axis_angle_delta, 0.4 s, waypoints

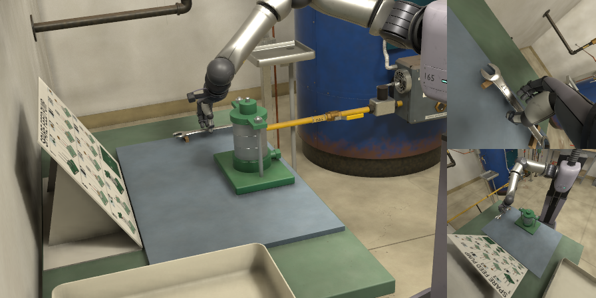R 488 -466 39, 3 1 -100, -14 -99 -2, 36, tips 13 15 104, 17 63 105, 3 63 105, -10 64 102. Base. Camera 1190 903 658, -44 -80 -41, -86 51 -8

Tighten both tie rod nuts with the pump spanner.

position: -0.1 0.0 7.7; thumb: 0.0 0.1 0.0; index: 0.0 0.0 0.0; middle: 0.0 0.0 0.0; ring: 0.0 0.0 0.0
base: 0.0 0.0 0.0
